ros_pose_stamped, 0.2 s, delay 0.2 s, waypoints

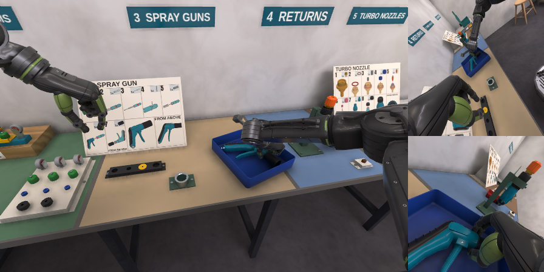R 593 -369 810, 18 -13 -98, 29 -94 18, 32, tips 14 24 124, 23 71 125, 7 69 125, -11 42 56, -22 42 51. L 518 174 1054, 2 0 -100, -15 99 0, 7, tips 15 -31 125, 15 -62 126, 6 -44 74, -10 -40 66, -21 -39 59. Base. Head -11 35. Camera 109 -17 1285, 80 -16 -58, -20 -98 0
right_pose: {position: {x: 0.5928, y: -0.3686, z: 0.8100}, orientation: {x: 0.982, y: 0.153, z: 0.079, w: 0.077}}
right_gripper: {position: 0.0319}
right_thumb: {thumb_x: 0.0139, thumb_y: 0.0236, thumb_z: 0.1242}
right_index: {index_x: 0.0232, index_y: 0.0714, index_z: 0.1247}
right_middle: {middle_x: 0.0068, middle_y: 0.0694, middle_z: 0.1249}
right_ring: {ring_x: -0.0105, ring_y: 0.0423, ring_z: 0.0560}
right_little: {little_x: -0.0221, little_y: 0.0419, little_z: 0.0506}
left_pose: {position: {x: 0.5179, y: 0.1739, z: 1.0537}, orientation: {x: -0.077, y: 0.997, z: 0.001, w: 0.010}}
left_gripper: {position: 0.0072}
left_thumb: {thumb_x: 0.0146, thumb_y: -0.0307, thumb_z: 0.1247}
left_index: {index_x: 0.0153, index_y: -0.0623, index_z: 0.1256}
left_middle: {middle_x: 0.0064, middle_y: -0.0436, middle_z: 0.0741}
left_ring: {ring_x: -0.0098, ring_y: -0.0400, ring_z: 0.0658}
left_little: {little_x: -0.0215, little_y: -0.0389, little_z: 0.0595}
base: {forward: 0.0000, left: 0.0000, turn_left: 0.000}
head: {pan: -0.199, tilt: 0.620}

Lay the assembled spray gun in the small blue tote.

right_pose: {position: {x: 0.5925, y: -0.3689, z: 0.8084}, orientation: {x: 0.982, y: 0.153, z: 0.078, w: 0.075}}
right_gripper: {position: 0.0525}
right_thumb: {thumb_x: 0.0146, thumb_y: 0.0124, thumb_z: 0.1235}
right_index: {index_x: 0.0232, index_y: 0.0833, index_z: 0.1247}
right_middle: {middle_x: 0.0069, middle_y: 0.0794, middle_z: 0.1252}
right_ring: {ring_x: -0.0100, ring_y: 0.0404, ring_z: 0.0585}
right_little: {little_x: -0.0216, little_y: 0.0399, little_z: 0.0526}
left_pose: {position: {x: 0.5176, y: 0.1735, z: 1.0538}, orientation: {x: -0.081, y: 0.997, z: 0.002, w: 0.007}}
left_gripper: {position: 0.0078}
left_thumb: {thumb_x: 0.0147, thumb_y: -0.0307, thumb_z: 0.1247}
left_index: {index_x: 0.0148, index_y: -0.0630, index_z: 0.1256}
left_middle: {middle_x: 0.0063, middle_y: -0.0434, middle_z: 0.0740}
left_ring: {ring_x: -0.0099, ring_y: -0.0400, ring_z: 0.0659}
left_little: {little_x: -0.0213, little_y: -0.0389, little_z: 0.0596}
base: {forward: 0.0000, left: 0.0007, turn_left: -0.001}
